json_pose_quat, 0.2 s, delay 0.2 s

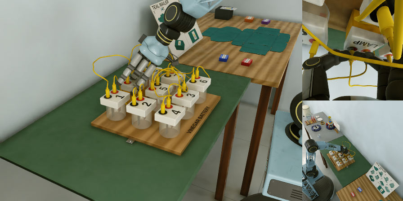R 691 -34 117, 57 12 -81, -21 98 0, 5, tips 0 -16 159, 30 94 176, 0 11 160, -30 95 176. Base. Camera 215 894 598, 35 -80 -50, -92 -40 0
{"arm": {"position": [0.691, -0.034, 0.117], "rotation": [0.306, -0.102, 0.946, 0.033], "gripper": 0.005, "thumb": [0.000, -0.016, 0.159], "index": [0.030, 0.094, 0.176], "middle": [0.000, 0.011, 0.160], "ring": [-0.030, 0.095, 0.176]}, "base": [0.000, 0.000, 0.000]}

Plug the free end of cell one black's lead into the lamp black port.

{"arm": {"position": [0.694, -0.032, 0.121], "rotation": [0.262, -0.102, 0.959, 0.031], "gripper": 0.000, "thumb": [0.000, -0.016, 0.156], "index": [0.030, 0.114, 0.165], "middle": [0.000, 0.011, 0.157], "ring": [-0.030, 0.115, 0.165]}}
